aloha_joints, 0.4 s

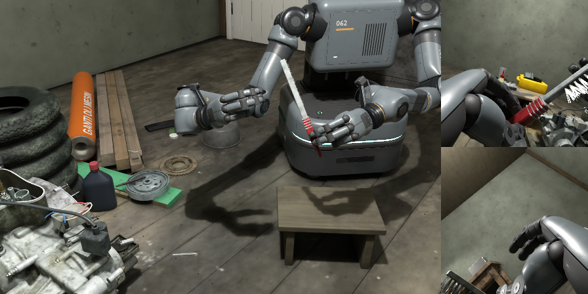R joints 20 26 44 83 120 -81 12, 562 -404 499, 4 97 23, 90 -14 41, 49, tips 17 14 123, 27 80 124, 6 80 124, -13 41 64. L joints 46 5 -45 83 38 -25 56, 602 -265 405, -8 -89 -45, -90 26 -36, 11, tips 15 -35 123, 25 -62 124, 6 -63 124, -13 -42 57. Torso joints 11. Camera 1439 -526 859, -87 3 -49, 6 100 -4
[0.803, 0.080, -0.790, 1.443, 0.666, -0.435, 0.973, 0.12, 0.015, -0.035, 0.123, 0.025, -0.062, 0.124, 0.006, -0.063, 0.124, -0.013, -0.042, 0.057, 0.350, 0.462, 0.764, 1.444, 2.089, -1.409, 0.203, 0.51, 0.017, 0.014, 0.123, 0.027, 0.080, 0.124, 0.006, 0.080, 0.124, -0.013, 0.041, 0.064, 0.011]

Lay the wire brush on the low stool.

[0.848, 0.234, -0.875, 1.548, 0.648, -0.655, 0.983, 0.00, 0.022, -0.072, 0.103, 0.023, -0.044, 0.116, 0.006, -0.043, 0.115, -0.013, -0.042, 0.057, 0.343, 0.559, 0.785, 1.445, 2.071, -1.442, 0.248, 0.52, 0.017, 0.013, 0.123, 0.027, 0.080, 0.124, 0.006, 0.080, 0.124, -0.013, 0.041, 0.066, 0.011]
